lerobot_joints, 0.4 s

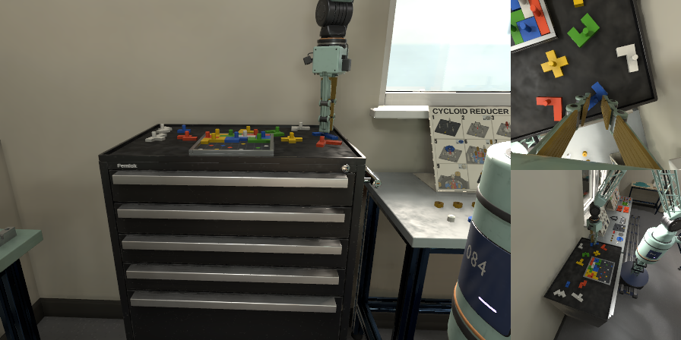R joints 70 38 113 0 29 -45, 272 -661 41, 0 0 -100, -42 -91 0, 30. Torso joints 217. Base. Camera 454 425 232, 5 -95 -31, -100 -5 0
{"j1.pos": 69.9, "j2.pos": 38.2, "j3.pos": 112.8, "j4.pos": -0.1, "j5.pos": 29.2, "j6.pos": -44.8, "grip.pos": 17, "t1.pos": 217.4, "forward.pos": 0.0, "left.pos": 0.0, "turn_left.pos": 0.0}

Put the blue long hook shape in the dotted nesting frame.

{"j1.pos": 69.9, "j2.pos": 38.5, "j3.pos": 112.9, "j4.pos": -0.1, "j5.pos": 28.5, "j6.pos": -44.9, "grip.pos": 17, "t1.pos": 217.5, "forward.pos": 0.0, "left.pos": 0.0, "turn_left.pos": 0.0}
